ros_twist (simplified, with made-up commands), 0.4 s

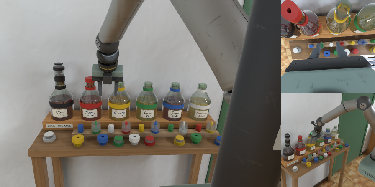R 576 284 934, 36 -1 -93, -2 -100 0, 49. Base. Camera -205 273 1228, 92 -14 -35, -13 -99 6

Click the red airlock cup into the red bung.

twist: {linear: {x: -0.037, y: -0.144, z: -0.182}, angular: {x: -0.01, y: 0.03, z: -0.02}}
gripper: {position: 0.049}
cmd_vel: {linear: {x: 0.000, y: 0.000}, angular: {z: 0.000}}
